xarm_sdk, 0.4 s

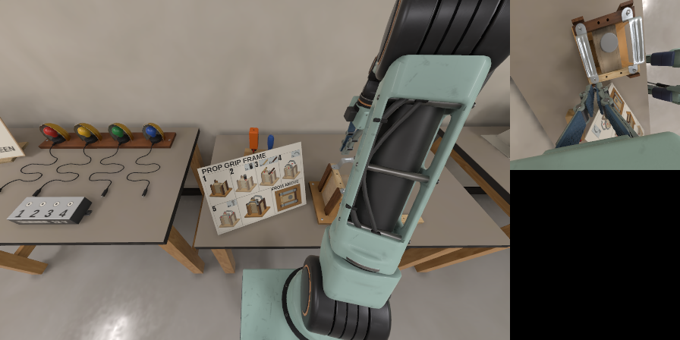R 492 -202 1032, -1 0 -100, -100 -1 1, 8. Base. Head 0 50. Camera -3 135 1501, 64 0 -77, 0 -100 0
arm.set_servo_cartesian([492.4, -202.0, 1032.1, 179.6, -0.2, -89.7])
arm.set_gripper_position(48)
base.move(0.0, 0.0, 0.0)
head.move(0.0, 50.1)

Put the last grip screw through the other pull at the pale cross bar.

arm.set_servo_cartesian([494.5, -196.7, 970.1, 179.8, 0.0, -89.6])
arm.set_gripper_position(0)
